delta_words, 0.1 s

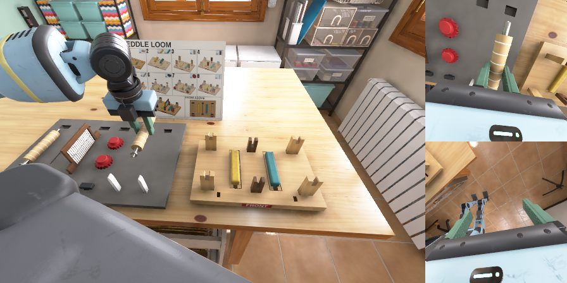R 449 204 0, 0 100 0, 91 0 -40, 110. L -195 336 384, 0 99 11, 100 1 -6, 27. Base. Head 24 45. Camera 474, 0 71 71, 100 0 0

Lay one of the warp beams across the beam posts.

R right 0 tipaway 0 L right 64 up 1 near 8 tipaway 0 close 27 B500500500
